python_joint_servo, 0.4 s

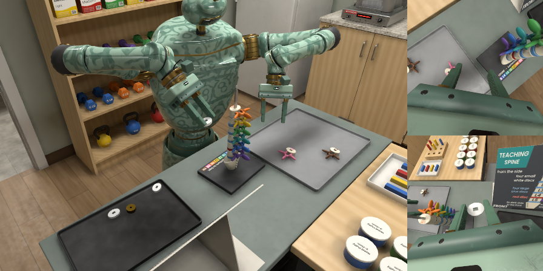R joints 147 56 -110 115 -100 59 11, 588 -178 1060, 60 42 -68, 57 -82 0, 37. L joints 127 46 -98 129 -122 83 32, 501 119 929, 39 -23 -89, -50 -86 0, 58. Torso joints 173. Base. Camera 1227 -463 1503, -75 32 -58, 40 91 -1
right.servo_j([2.571, 0.983, -1.922, 2.007, -1.746, 1.033, 0.197])
right.gripper.move(0.037)
left.servo_j([2.208, 0.808, -1.710, 2.253, -2.123, 1.452, 0.554])
left.gripper.move(0.058)
torso.move(0.173)
base.move(0.000, 0.000, 0.000)

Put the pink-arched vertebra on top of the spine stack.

right.servo_j([2.697, 0.665, -1.821, 1.979, -1.853, 1.261, 0.624])
right.gripper.move(0.027)
left.servo_j([1.976, 1.162, -1.748, 2.148, -1.851, 1.005, -0.256])
